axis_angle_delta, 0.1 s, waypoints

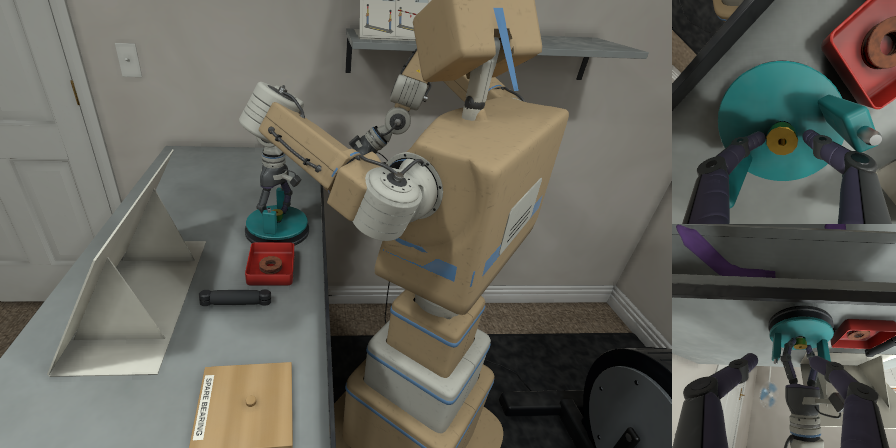R 384 -15 147, 53 47 -71, -67 75 0, 60, tips 0 -38 146, 0 38 147. L 463 119 59, 0 0 -100, -7 100 0, 43, tips 0 30 146, 0 -29 146. Base. Camera -258 780 653, 52 -67 -54, -77 -63 4

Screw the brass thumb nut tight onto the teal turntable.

right position: 0.0 0.0 0.0; gripper: 6.0; thumb: 0.0 -0.1 0.0; index: 0.0 0.0 0.0
left position: -0.1 -0.1 0.0; rotation: 0.00 0.00 1.00 53.7; gripper: 3.3; thumb: 0.0 -0.4 0.0; index: 0.0 0.5 0.0
base: 0.0 0.0 -0.1
